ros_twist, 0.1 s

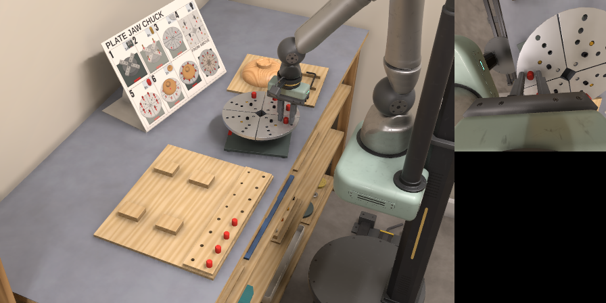R 313 117 104, 0 0 -100, 100 -2 0, 24. Base. Camera -141 1509 1205, 32 -69 -65, -91 -42 0

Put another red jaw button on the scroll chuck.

twist: {linear: {x: 0.002, y: 0.005, z: 0.062}, angular: {x: 0.00, y: 0.00, z: 0.00}}
gripper: {position: 0.029}
cmd_vel: {linear: {x: 0.000, y: 0.000}, angular: {z: 0.00}}
